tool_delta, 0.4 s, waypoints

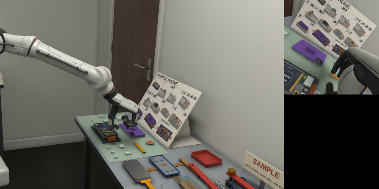R -46 543 1277, -2 100 4, 91 0 41, 18, tips 24 36 155, 24 91 157, 9 61 105, -14 57 93, -31 56 85. Base. Camera 1395, 2 28 96, 100 -8 0

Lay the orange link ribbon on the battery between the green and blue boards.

R455518502499501501493t501503500i501495499m500500500r500501499l501500499 B500500500
